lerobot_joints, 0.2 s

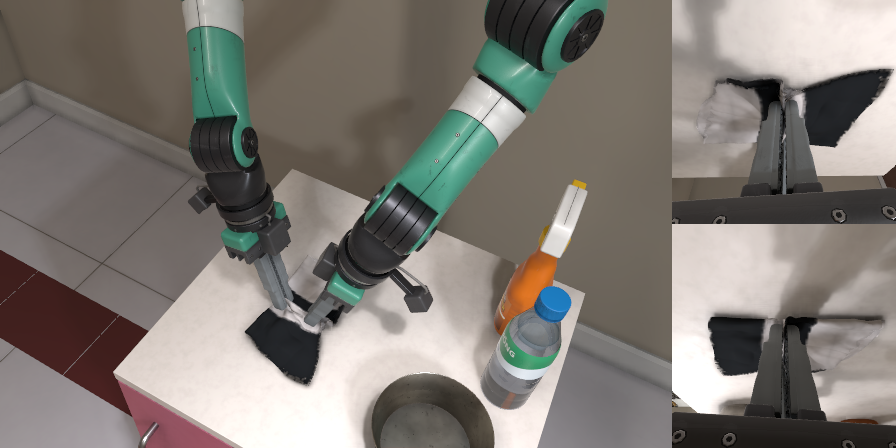R joints -35 1 42 29 -31 -68, 158 -17 754, 6 35 -94, -98 18 0, 3. L joints -28 0 43 31 -35 -80, 161 35 754, 4 -35 -94, 99 10 0, 3. Torso joints 483. Base. Camera 586 215 1451, -62 -24 -74, -43 90 7
{"right_j1.pos": -34.6, "right_j2.pos": 0.8, "right_j3.pos": 41.9, "right_j4.pos": 29.0, "right_j5.pos": -31.3, "right_j6.pos": -68.3, "right_grip.pos": 4, "left_j1.pos": -27.9, "left_j2.pos": 0.3, "left_j3.pos": 42.6, "left_j4.pos": 30.6, "left_j5.pos": -34.9, "left_j6.pos": -80.4, "left_grip.pos": 3, "t1.pos": 483.0, "forward.pos": 0.0, "left.pos": 0.0, "turn_left.pos": 0.0}

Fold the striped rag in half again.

{"right_j1.pos": -34.9, "right_j2.pos": 0.8, "right_j3.pos": 41.6, "right_j4.pos": 28.9, "right_j5.pos": -31.3, "right_j6.pos": -68.0, "right_grip.pos": 5, "left_j1.pos": -28.2, "left_j2.pos": 0.4, "left_j3.pos": 41.7, "left_j4.pos": 30.9, "left_j5.pos": -34.1, "left_j6.pos": -80.7, "left_grip.pos": 0, "t1.pos": 482.2, "forward.pos": 0.0, "left.pos": -0.1, "turn_left.pos": 0.0}
